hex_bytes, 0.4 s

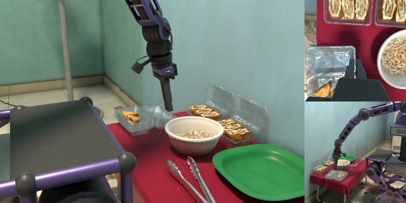R 50 349 931, 16 99 4, 36 -2 -93, 5. Camera 434, 0 33 94, 100 1 0

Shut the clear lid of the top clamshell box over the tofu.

8527DB8E183783E6E4B59
